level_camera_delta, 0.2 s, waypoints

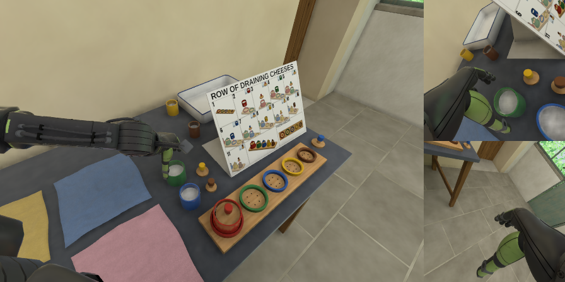R 582 385 -128, 0 100 0, 31 0 95, 96, tips 15 -12 123, 21 106 124, 4 106 125, -13 107 122, -28 104 102. L -127 476 389, 0 100 0, -16 0 -99, 95, tips 15 8 124, 24 -102 125, 6 -102 125, -10 -40 66, -22 -39 59. Base. Head 18 45. Camera 576, 0 71 71, 100 0 0

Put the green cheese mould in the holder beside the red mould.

R500500500 L503517501500500500500t500500500i500500500m500500500r500500500l500500500 B500500500 E500500
